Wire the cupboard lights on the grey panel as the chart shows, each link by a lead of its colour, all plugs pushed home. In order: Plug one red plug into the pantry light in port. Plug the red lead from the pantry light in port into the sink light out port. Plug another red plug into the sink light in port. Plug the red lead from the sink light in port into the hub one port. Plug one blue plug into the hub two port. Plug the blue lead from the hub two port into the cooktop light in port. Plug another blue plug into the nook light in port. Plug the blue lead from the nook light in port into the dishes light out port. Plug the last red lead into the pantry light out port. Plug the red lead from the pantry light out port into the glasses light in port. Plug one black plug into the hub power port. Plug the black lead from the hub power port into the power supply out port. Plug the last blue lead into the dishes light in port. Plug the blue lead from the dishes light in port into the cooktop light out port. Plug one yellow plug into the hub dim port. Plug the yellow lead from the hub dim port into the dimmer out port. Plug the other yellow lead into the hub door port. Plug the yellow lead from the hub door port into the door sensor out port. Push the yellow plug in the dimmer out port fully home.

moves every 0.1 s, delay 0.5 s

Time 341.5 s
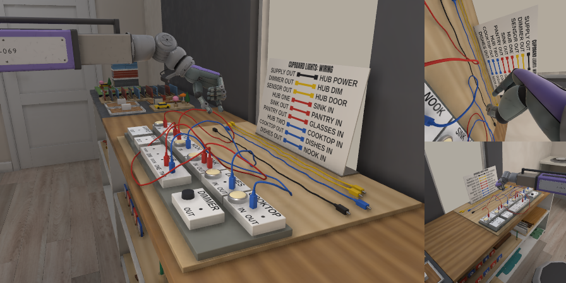C517 R509549487528580446588500547006t515529622i515565623m507536587r491532579l482533570e450507487

R541504450495502497500
R541505449495502497500
R541507450495501497500
R541507450495501496500
R540508451495501497500
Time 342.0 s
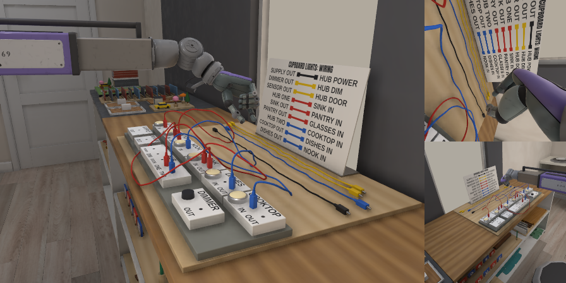C517 R530551461529574439590501544006t515529622i515565623m507536587r491532579l482533570e468510469

R540510452495502497500
R540513452495502497500
R539515453495501497500
R533523459496501498500
R525537470497501498500
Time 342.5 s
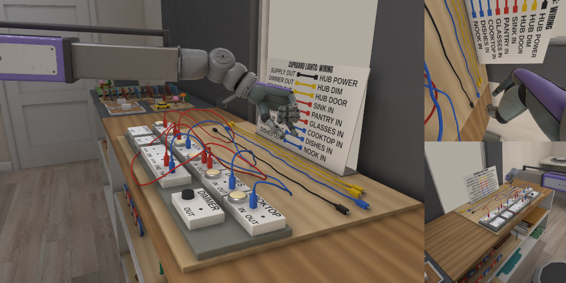C517 R551554435530567432591500541006t515529622i516565623m507536587r491532579l482533570e487516452

R515545483
R505545494
R500535499
R499522501
R499509501
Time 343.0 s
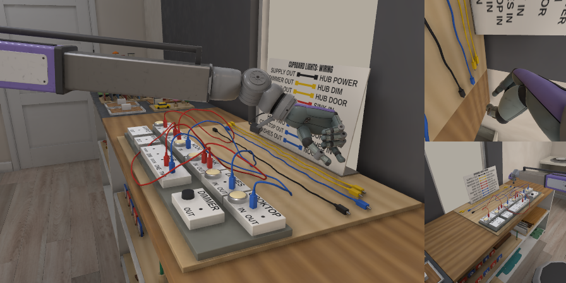C517 R569565413530561427592501538006t515529622i515565623m507536587r491532579l482533570e504527436

R499502501
hold
hold
hold
hold
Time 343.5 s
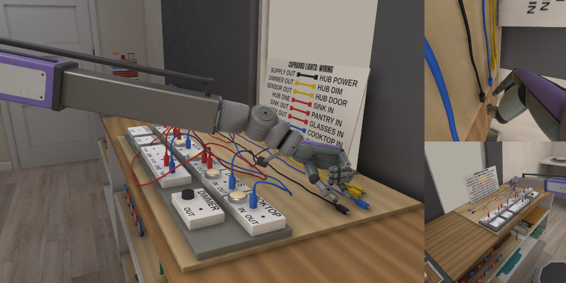C517 R571580412531561427592500538006t515529622i515565623m507536587r491532579l482533570e506541435

hold
R499499501
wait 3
R498502500
R498505500500499500500
R499507500
R499507500
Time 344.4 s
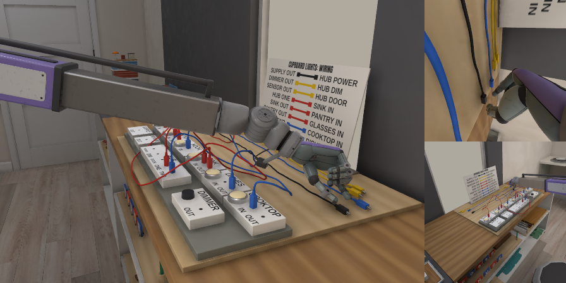C517 R570580412531561427592500539006t515529622i516565623m507536587r491532579l482533570e506542435

R499507500
R499506500t500502500i500498500
R499504500t500505500i500495499
R499503500
Rt500504500i501496499
Rt501504500i500502500
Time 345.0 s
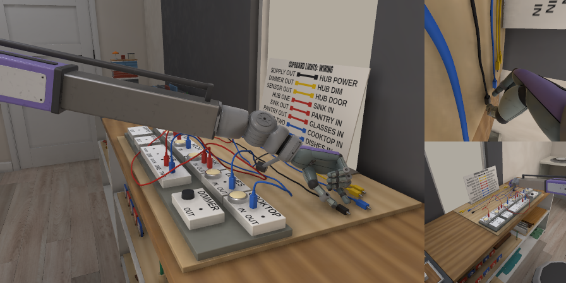C517 R570584412531560427592500539006t515529622i516565623m507536587r491532579l482533570e505545435

Rt501505500
Rt501505500i499504501
Rt501506500i499504501
Rt502506499i500502500
R500500499t501507499i500498500
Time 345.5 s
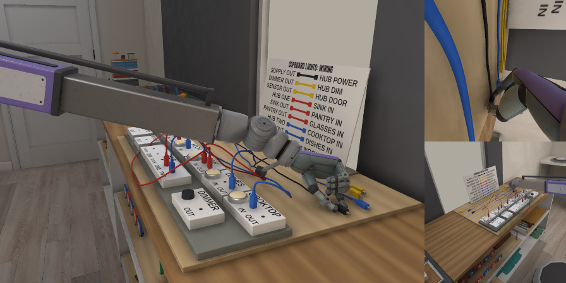C517 R570586412531561427592500539000t514533622i516560622m507536587r491532579l482533570e505546435

hold
Rt502506499i500499500
Ri500498500
Rt502502499i501495499
Rt502503499i500499500
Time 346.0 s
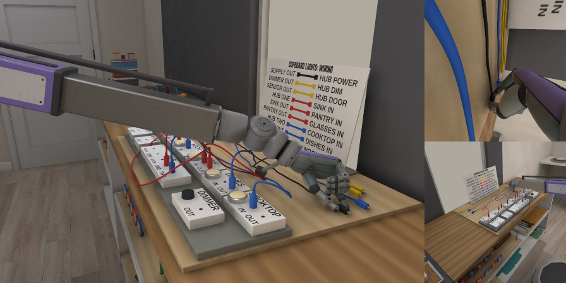C517 R570586412531561427592500539000t513537623i515565622m507537587r491532579l482533570e505546435

Rt503510496i501494499m500499498r500499498l500500499
Rt503516493i501489497m500498496r500499496l501499496
R499494500t504520492i503484496m500498496
R499487500m500498496r500499496l502499496
R499472500t503514494i502488497m500498496r500499496l501499496
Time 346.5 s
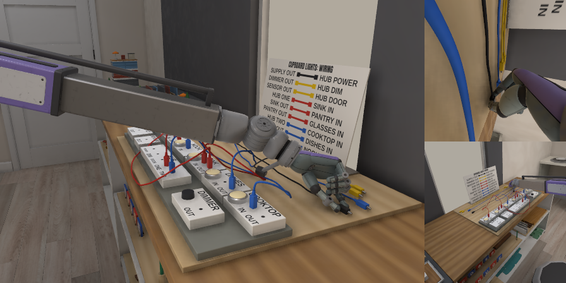C517 R570586412531561427592500539000t513538623i516563622m507537587r491532579l482533570e505546435

R499457500t502510496i500495499m500498496r500499496l501499496
R494448503501499500500i500496499m500498496r500499496l501499496
R486446508504498502500i500496499m500498496r500499496l501500497
R476450514508497504500t501510497m500498496r500499496
R467456520512495506500t501510496i500493498m500499496r500499496l500500498
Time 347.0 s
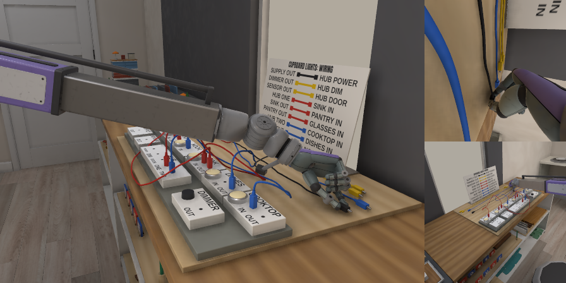C517 R570583412531561427592500539000t514539622i517561622m506536585r491530575l483531565e505542435

R460463524514494507500t502512496i501491498m500499496r500499496l500500498
R457468526515494508500t502513495i502489497m501499496r500500496
R454472528515493509500t502515494i502487496m501499496l500501499
R453474529516493510500t502516494i502485496m500499496r500500497
R451476530516493512500t502517493i502484496m500499496r500500497
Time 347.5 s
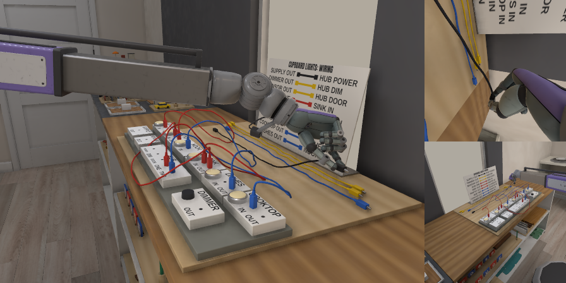C517 R564559417531567433590500543000t514539622i516562622m506535581r492529570l484531560e497517435

R450478531516492513500m500499496r500500497
R449481532517492514500m500499496
R448483532517492514500m500499496
R449485532516492515500
R448488533515491516500
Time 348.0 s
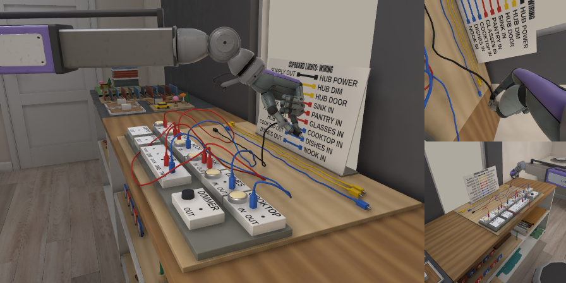C517 R542545432527585456585500553000t514541622i516562622m507534576r492528566l483531557e479499435

R448491534515491517500
R448494534515491517500
R448496534515491518500
R448499534514491519500
R447501535513491519500
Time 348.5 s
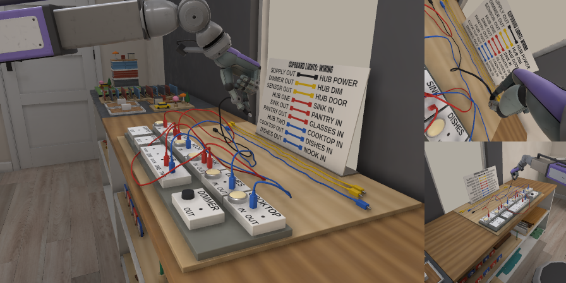C517 R516536449511598484576503565000t513540622i516561622m507533571r492528565l483531557e466488436

R448501535512491519500
R449503534511491520500
R449506535511491520500
R455518531509492518500
R464532524507493515500
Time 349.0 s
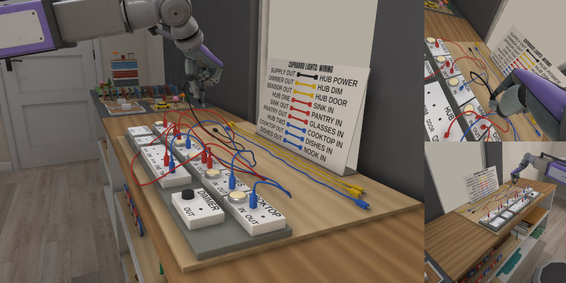C517 R489534468483598507563505577000t513540622i516561622m507533571r492528565l483531557e457488439

R477547514504496510500
R490556506
R498554501
R500548499
R500533499500500500500
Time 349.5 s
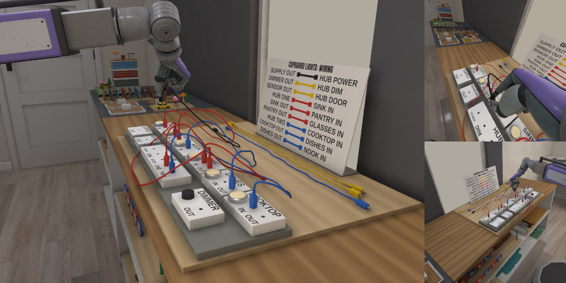C517 R464539485453586518549508587000t513540622i516561622m507533571r492528565l483531557e451499447

R500518499
R500507499t503516493i502486496m500499498r500501498l501500500
Rt503511496i501491498
Rt503508497i501494499m500500499
R499499500m500500501l500500502
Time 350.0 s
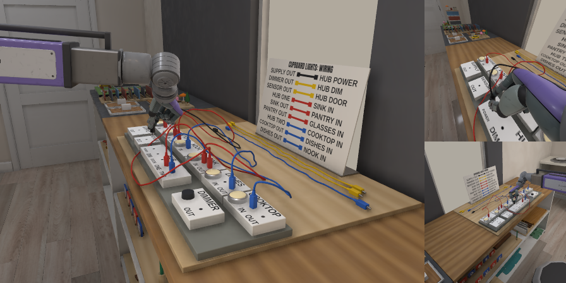C517 R460564488447583519546509588000t513540622i516561622m507533571r492528565l483531557e451520448

Rt502508497r500500499
Rt501509497l500500503
hold
R500501499
R500504499
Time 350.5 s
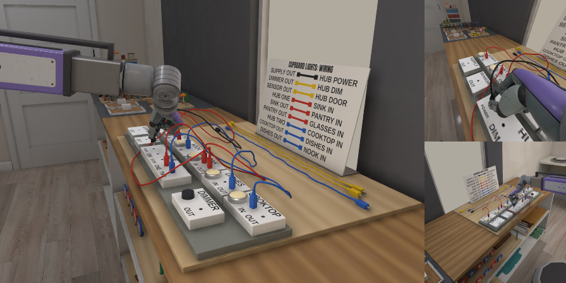C517 R460567488447583519546509588000t514539622i516562622m507533571r492529564l484531556e451521448

R500506500
R500506500
R500505500
R500505499
R499504499
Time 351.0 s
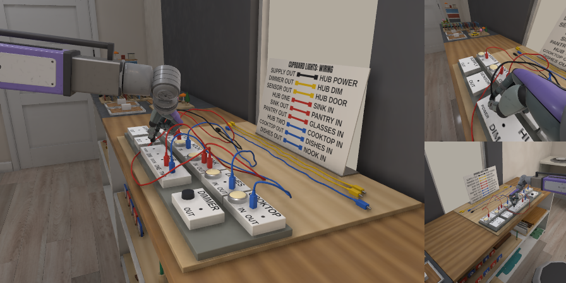C517 R460567488447583519546509588000t514539623i516562622m507533571r492529565l483531558e451522448

hold
Rm500500501r499501499
Rt501511496i501491498l501500501
Rt501513495i501489498m500500499r499500498l501500500
Rt502516493i502487496
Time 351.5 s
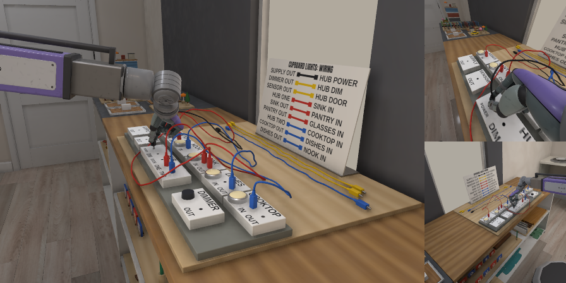C517 R460570488447583519546509588000t514539623i516562622m507533571r492529565l483531558e451525448

R500501500t503520491i503483495r500500498
R500503500500500499500t503520491i503482495l501500500
R499502500498500493500i502481494m500500499
R498501500496499487500
R496499500495499481500
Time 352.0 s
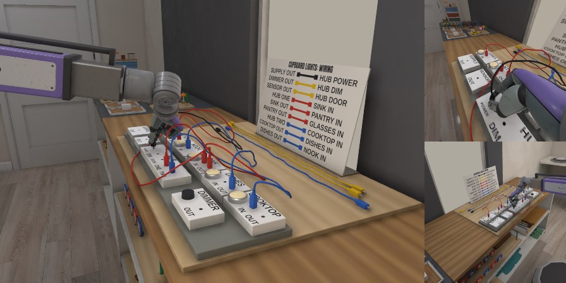C517 R460571488447583519546509588000t514539623i516561622m507533571r492529565l483531558e451525448

R496499500494499478500
R496499500494499479500
R497500500495499481500
R498500499497500488500t503521490i503481494
R499500499498500494500t502519492i503483495
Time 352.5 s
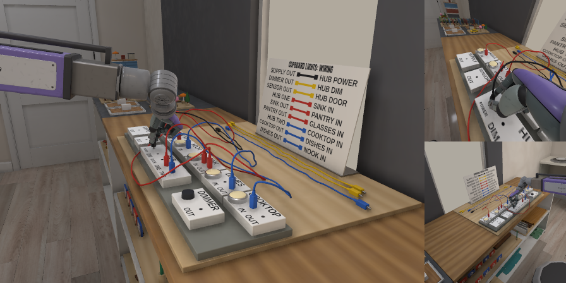C517 R460571488457589516546506588000t515540622i516561622m507533571r492529564l483531557e445522450

Rt502521490i503481494
hold
hold
R500501500500500499500t503522490i504479494
R500502501499500498500t503523489i504478493
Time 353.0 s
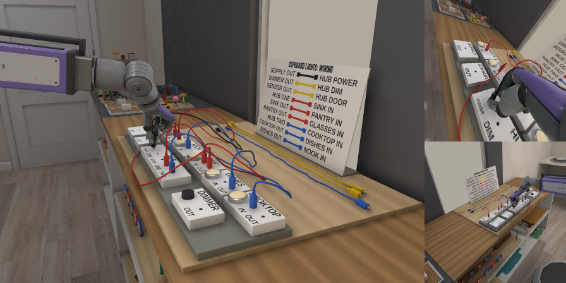C517 R459571488484598509546500589000t515540622i516562622m507533571r492529564l483531557e433519452

R500503501t503524489
R500505500i501478492
R500506500
R500507500
R500508500
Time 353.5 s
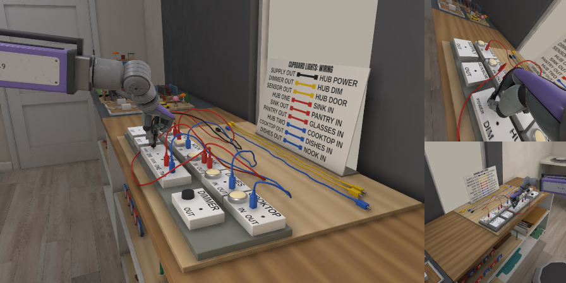C517 R459571488485599508546500589000t515540622i518561622m507533571r492529564l483531557e432519452

R500509500
R500508500
R500507500
hold
hold
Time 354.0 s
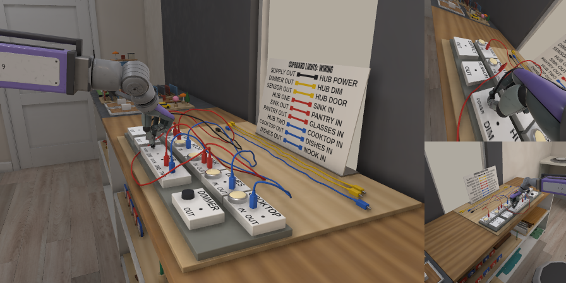C517 R459572488487599507546500589000t514542622i524560622m507533570r492529564l483531557e432520453

hold
R499502500t510518492i496483494m501499501r499500500l500500501
R499501500t508505497i494494498m501500506r499500504l501499504
R500501500t507490501i492505501m500502512r499500506l500501507
R500500500t508485501i494510501m500503514r500502511l500500508
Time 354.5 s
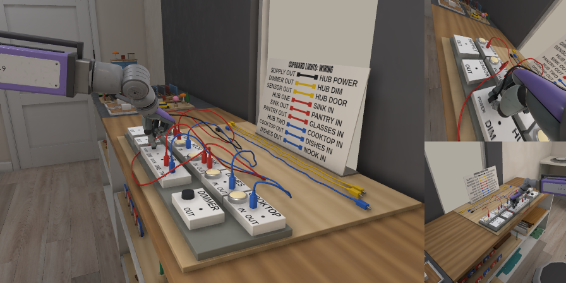C517 R459574488487599507546500589000t508544621i524557622m506533571r492529564l483531557e432521453

Rt509486501i496510501r500502508
R500499499t505490500i497508500m500502506r500502506l500500503
Rt501497500i499502500l500501506
Ri500499500
hold
Rt499501500l500501501
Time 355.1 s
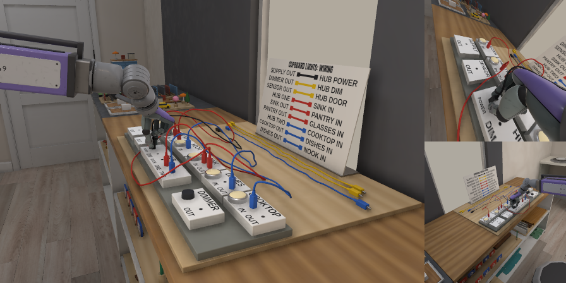C517 R459574488487599507546500589006t515530622i516566623m507536584r492530575l482531565e432521453

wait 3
R500500499
hold
R500500499
hold
hold
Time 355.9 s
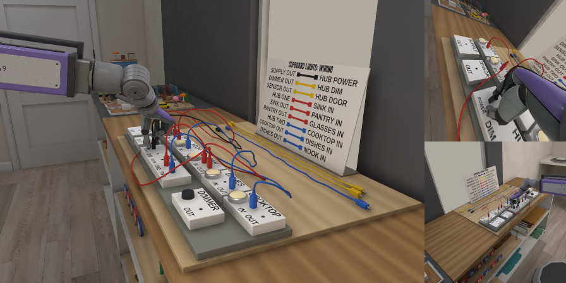C517 R459574488486599507546500589010t515527622i515568623m507536587r492532578l482532570e432521453

R501493499
R502483499
R503467498
R504454499
R507446506501502502500
R511448516501505503500i500498500
R520460531502509506500t500501500i500497500
R528473543503513508500t500508498i501490498m500499498r500499498l501500499
R533484550504515509500t500502500i500499500m499500500r499500500l500500501
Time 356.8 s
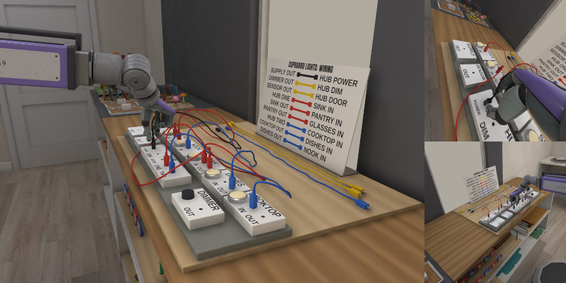C517 R460563488487599507546500589010t515527622i515568623m507536587r492532578l482532570e433512452

R534490552505515509500t500503499i500496499r500500499l500500501
R534495553506515509500t501508498i501491498m500499497r500499496l501500498
R534498553506515508500t502515494i503483495m501498496l502499496
R534499552506516507500t501513495m501498496r500499496
R534500552507516507500t499491503i498513502m500501503r500501502l500501502
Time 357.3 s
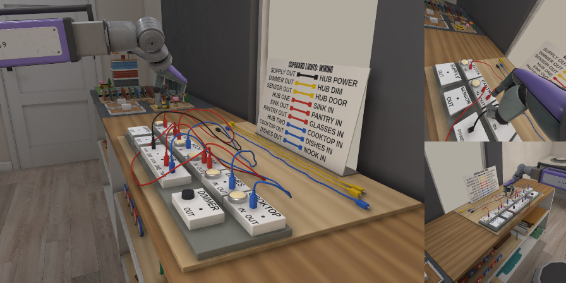C517 R471545504478597513560503580002t515531621i516561622m506536586r491531578l482532570e444498465

R534503553508516508500i498515503l500501502
R533507552508515507500l500501502
R533513552508515506500l500501502
R531519549508515506500
R528528545507514505500
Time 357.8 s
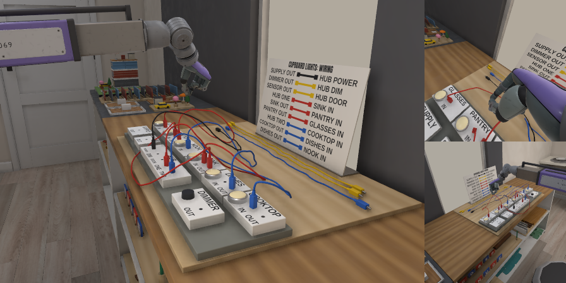C517 R488543531469591529578507562000t516539618i517553620m507535583r492531575l483531567e461498486

R524538539507512504500l500500501
R515549525505508502500l500500501
R507557511
R501553502
R500545500
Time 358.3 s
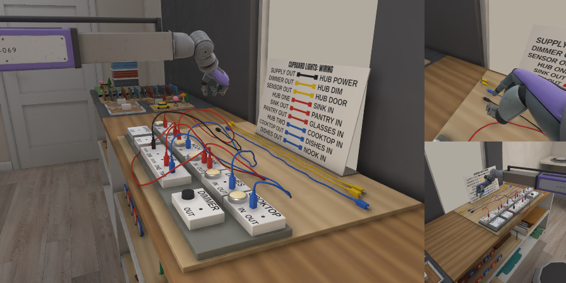C517 R505551557468582547590511542006t515529622i516566622m506536587r492532578l482533570e475508506

R500529499
R499516499
R499505499
hold
hold
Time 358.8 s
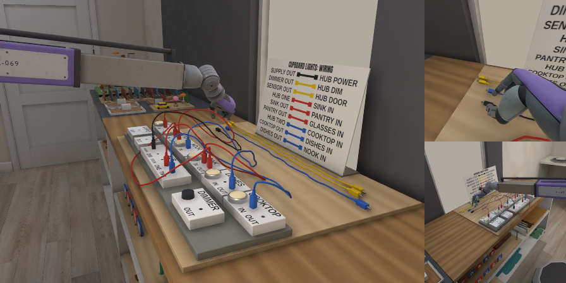C517 R509576564470579553592511537006t515529622i516566622m506536587r492532578l482532570e478531512

hold
hold
hold
hold
R500498498
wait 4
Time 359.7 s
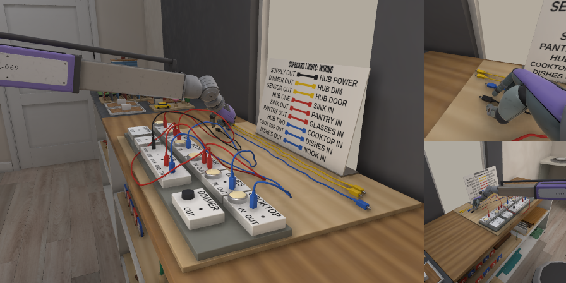C517 R509580564470579553593511536007t515529622i516566622m506536587r492532578l482532570e478535512

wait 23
R500500503
R500502507
R501503509500499501500
R501503508
R501505504
R499507501
R499507499
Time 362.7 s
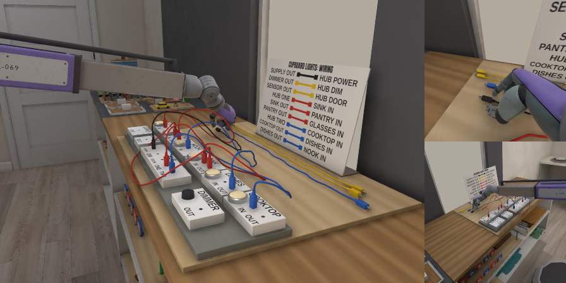C517 R509580565470579553593511536007t515529622i516566622m506536587r492532578l482532570e478535513

R500506499t500501500i499504500
R500504499t500504500i499500500
R500502499i499500500
Rt500504500i500501500
R499502499500500500500t500504500i499500500
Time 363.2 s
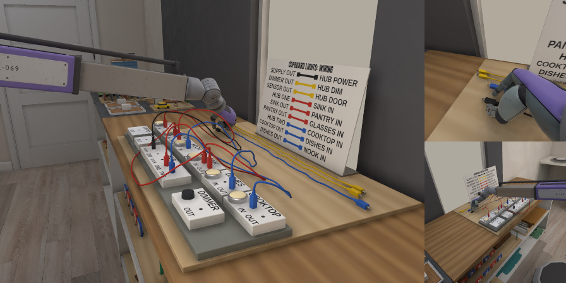C517 R509584568469579552592512537007t515529622i516566622m506536587r492532578l482532570e479538515

R499502499
Rt500503500i499501500
Rt500503500i499500500
hold
Rt500503500
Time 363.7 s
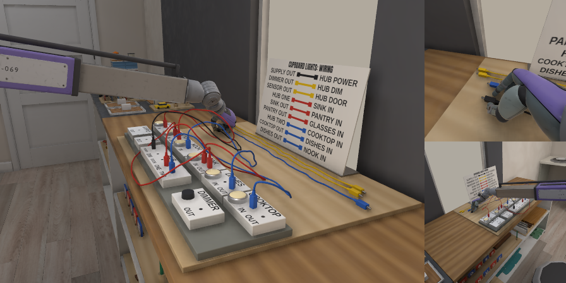C517 R510585568469579553592511537002t515534622i516566622m506536587r492532578l482532570e479539515

Rt500503500i500499500
Rt500498500
hold
R499502499i499498500
R499502499
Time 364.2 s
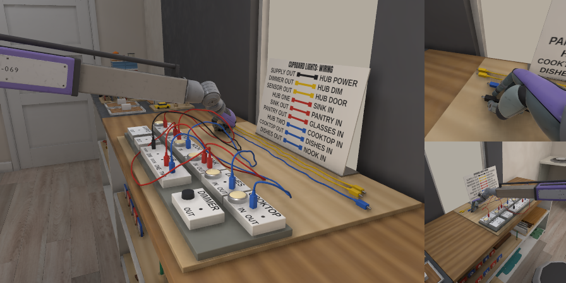C517 R510585568470579553592510537000t515538622i516566623m506536587r492532578l482532570e479539515

Ri500498500
Rt500499500i500496499
Rt500501500i500498500
R499501499t501508497i501491498m500499498r500499498l501500499
Rt502519492i502479494m500498496r500499496l501499497
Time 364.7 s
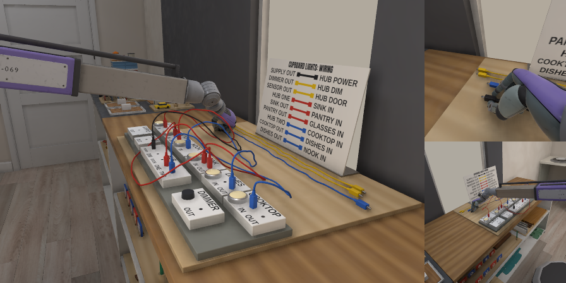C517 R510585567470579553592510537000t515536622i516565623m506536587r492532578l482532570e479539515

Rt504529484i505466487m500498496l502499496
Rt505532481i507464483m500498496r500499496l502499496
Rt505530483i507466485m500498496r500499496l502500496
Rt504526487i505472489m500498496r500499496l501499496
Rt502519491i503480493m500499496r500499496l501499496
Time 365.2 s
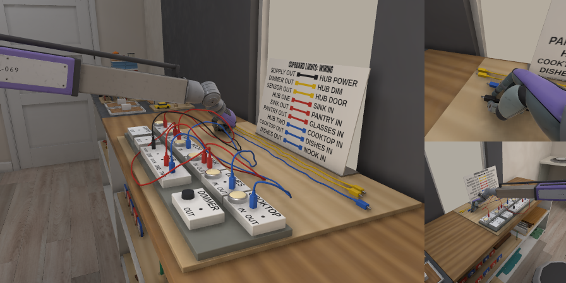C517 R510585567470579553592511537000t516539621i516563622m506536586r492531577l482532569e479539515

Rt501514494i502486496m501499496r500499496l501499496
Ri502487496m501499496r500499496
R499500499t502514494i502486496m500499496r500499496l500500498
Rt502515494m500499496r500499496l500501498
Rm500499496r500500496
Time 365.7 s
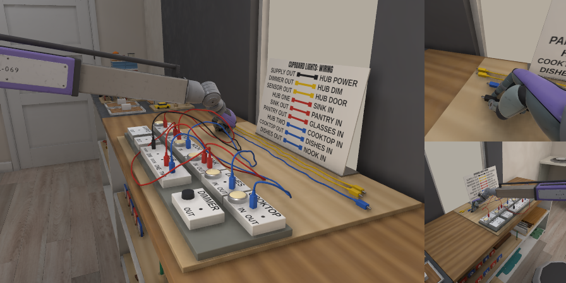C517 R510585567469579553592511537000t515539621i516560622m506534581r492530572l483531563e479539515

Rm500499496l500501499
Rm500499496r500500497
hold
Rm500500497
hold
hold
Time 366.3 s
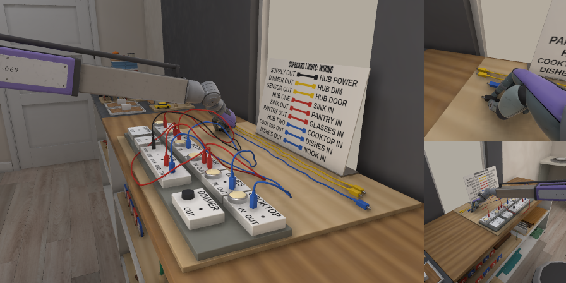C517 R510585567469579553592511537000t515539621i516561622m507532573r492529565l483531557e479539515

R499495499
R499487499
R500470499t502513495i502487497
R499455499t501508497i501492498
R493446497497500499500t501505498i501494499r499501499
R486445495493499496500t502508497i501493499m500501501l501500501
R477449493489498494500t502510496i501491498
R469454492485498492500t502512495i502490497
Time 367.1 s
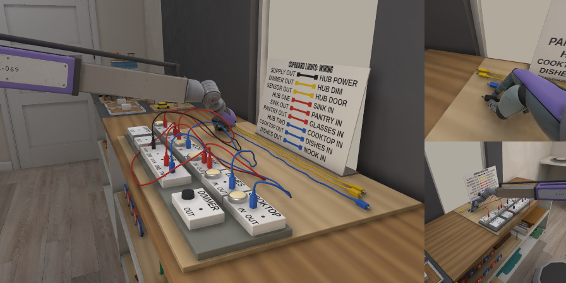C517 R510582567469579553592511537000t515540621i516561622m507532570r492528564l483531557e479535515

R463462490482498490500t502514494i502488497
R460466489480497489500t502515493i502486496m500500499
R458472488479497489500t502515494i502485496
R456476488478497488500
R454482488477497487500
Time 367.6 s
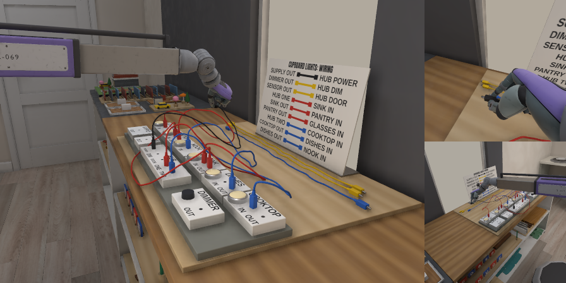C517 R503557565473586543592510537000t515539621i516561622m507533571r492529564l483531557e469509517

R453487488477496487500
R453492487477496486500
R452496486477496486500
R453500487477496486500t503516493i502487496
R453502487477495486500
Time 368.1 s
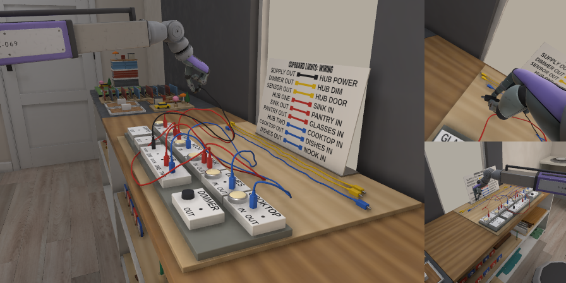C517 R484543559491599510592505538000t515539621i516560622m507533570r492529564l483531557e442493524

R453505487477495486500
R453509486477496486500
R455516487478496486500
R458523487480496487500
R467534490484496490500
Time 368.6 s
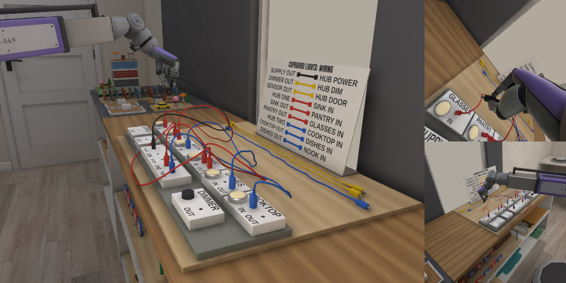C517 R461540551516595472590498543000t515539621i516561622m507533570r492529564l483531557e411495531

R478545493489498493500
R488549496494499497500
R495545498
R499530499
R500516499
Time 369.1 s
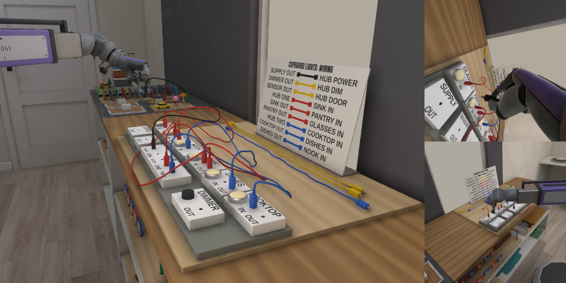C517 R440547544539572443586494552000t515539621i517561622m507533570r492529564l483531557e385511533

R500506499t503514494i501488497
Rt503509497i500493499r500500498
Rt502506498i500495499r500500499
Rm500500501l501500502
Rm500500502
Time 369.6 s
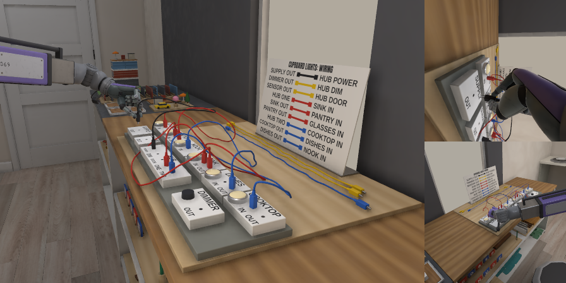C517 R436567543543565438584494553000t515539621i517561622m507533570r492529564l483531557e382528534

hold
hold
hold
hold
hold
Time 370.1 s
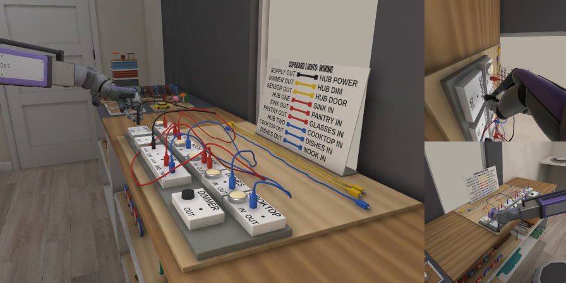C517 R436568543543566438584495553000t516539621i516562622m507533570r492529564l483531557e382528534

R501502497t502508497i501494499r500501499
R501505496t502509497
R501506497m500500499
R500505499t501509497r499500498
R500504499
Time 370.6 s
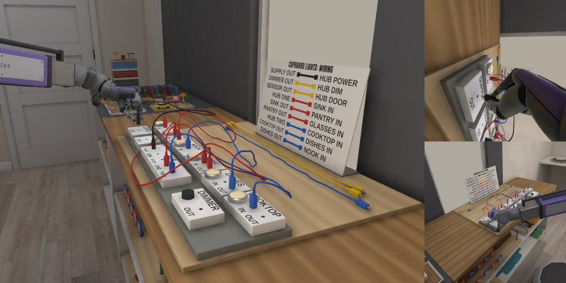C517 R436568543543566438584495553000t516539621i516562622m507533572r492529565l483531557e382528534

R500504499
R500503499m500500499l501500500
R500503499
R501501498505500505500t503510496i501491498
R501500498511499510500t503512495i501489497
